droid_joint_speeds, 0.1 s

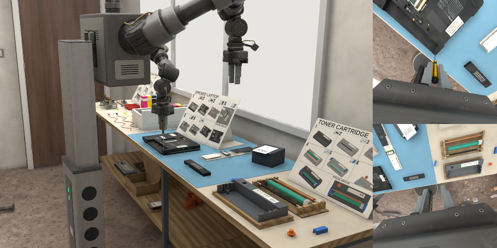R joints 128 40 -124 123 -69 20 -12, 449 -291 1242, 0 0 -100, -1 -100 0, 30. L joints 77 23 -117 122 -68 -27 33, 348 175 953, 1 0 -100, 46 -89 0, 14. Torso joints 931. Base. Camera -498 -1609 1457, 47 85 -24, 88 -48 0

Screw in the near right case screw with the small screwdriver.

[0.00, 0.00, 0.00, 0.00, 0.00, 0.00, 0.00, 0.73, 0.01, 0.10, -0.06, 0.09, 0.12, -0.11, -1.90, 1.00, 0.000, 0.000, 0.000, 0.00]
